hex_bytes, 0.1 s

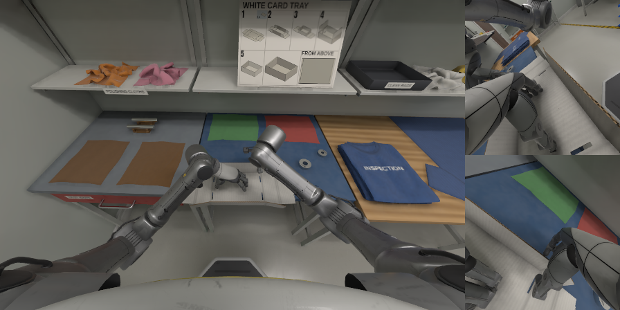R 115 594 424, 2 96 -28, -4 28 96, 28, tips 15 20 122, 17 81 124, 7 47 80, -11 43 71. L -8 622 330, 3 100 2, -100 3 0, 104, tips 9 10 132, 25 -112 135, 6 -113 135, -11 -113 131. Base. Head 0 50. Camera 638, 0 77 64, 100 0 0

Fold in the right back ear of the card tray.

7BD7F97F582081C7F7BA08008008007FF80C800800800800800800800800800800800800800042800800800800800800800800800800800800800800800800800
